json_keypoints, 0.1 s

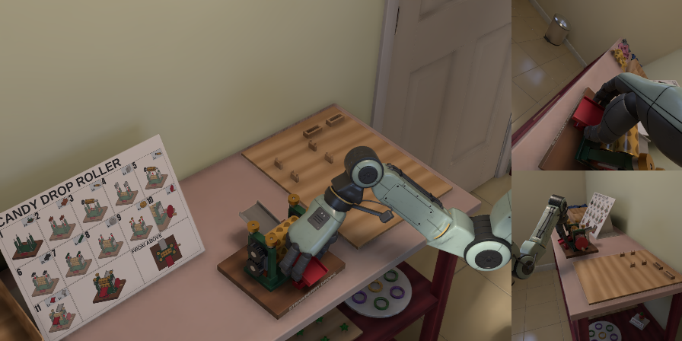R 498 387 81, 23 -3 -97, 8 100 -1, 52, tips 20 20 149, 31 91 150, 8 91 150, -14 51 68. Base. Camera -197 1321 1358, 51 -56 -66, -74 -67 0
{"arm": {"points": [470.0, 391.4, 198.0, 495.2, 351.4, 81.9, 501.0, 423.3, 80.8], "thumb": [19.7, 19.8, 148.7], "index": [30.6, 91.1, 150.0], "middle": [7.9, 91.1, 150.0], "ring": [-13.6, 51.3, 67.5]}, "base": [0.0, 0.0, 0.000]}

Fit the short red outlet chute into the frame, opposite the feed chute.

{"arm": {"points": [469.6, 391.1, 194.8, 495.5, 358.8, 78.7, 500.0, 415.4, 77.8], "thumb": [21.6, 46.3, 143.7], "index": [29.3, 77.3, 147.4], "middle": [7.5, 77.9, 146.8], "ring": [-13.6, 50.8, 67.7]}}
